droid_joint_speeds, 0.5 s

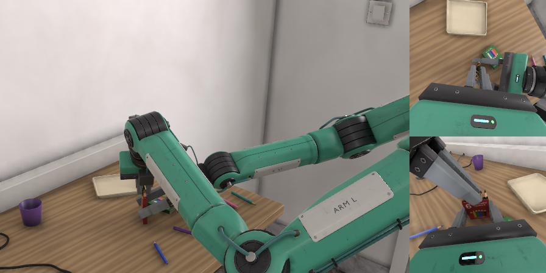R joints 55 -18 -72 45 -161 22 30, 712 340 835, 61 68 -41, 75 -67 0, 49. L joints 43 40 -28 85 -118 83 -22, 710 338 885, 35 -31 -89, -67 -75 0, 10. Torso joints 623. Camera 9 1065 1448, 54 -74 -39, -80 -60 4

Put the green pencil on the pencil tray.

[0.00, 0.00, 0.00, 0.00, 0.00, 0.00, 0.00, 0.59, 0.01, -0.01, 0.02, 0.01, 0.00, 0.03, 0.00, 0.97, -0.001]
